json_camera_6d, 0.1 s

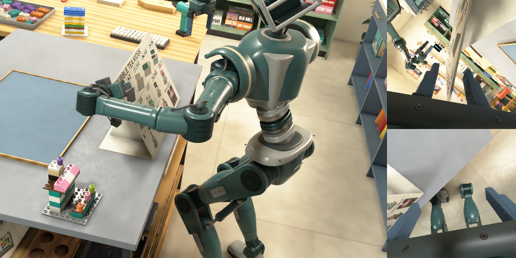R 22 -403 1877, -13 81 57, 66 -35 66, 110. L -225 -128 1447, 28 -27 92, -92 22 34, 41. Base. Camera 979, 13 -81 -57
{"right": {"position": [0.022, -0.403, 1.877], "rotation": [-0.736, -0.461, 0.495, 0.664, -0.352, 0.660], "gripper": 0.110}, "left": {"position": [-0.225, -0.128, 1.447], "rotation": [0.291, 0.939, 0.183, -0.915, 0.217, 0.340], "gripper": 0.041}, "base": [0.000, 0.000, 0.000]}

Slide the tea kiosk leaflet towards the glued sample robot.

{"right": {"position": [0.022, -0.403, 1.877], "rotation": [-0.736, -0.461, 0.495, 0.664, -0.352, 0.660], "gripper": 0.110}, "left": {"position": [-0.230, -0.123, 1.429], "rotation": [0.291, 0.939, 0.183, -0.915, 0.217, 0.340], "gripper": 0.053}, "base": [0.000, 0.000, 0.000]}
